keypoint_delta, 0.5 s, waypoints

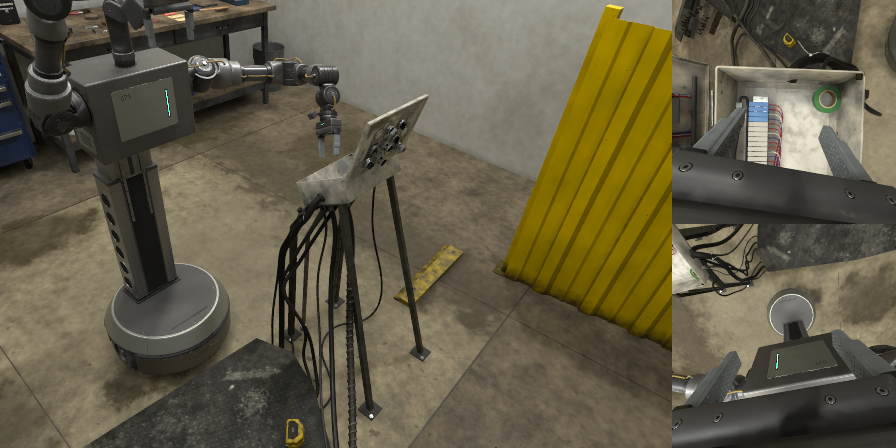R -420 424 1334, 0 100 0, -65 0 -76, 110. L 40 867 1546, 8 81 -58, -51 54 67, 89. Camera 1670, 5 61 79, 100 -8 0

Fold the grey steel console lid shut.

R500499499 L553407488575508520593474535
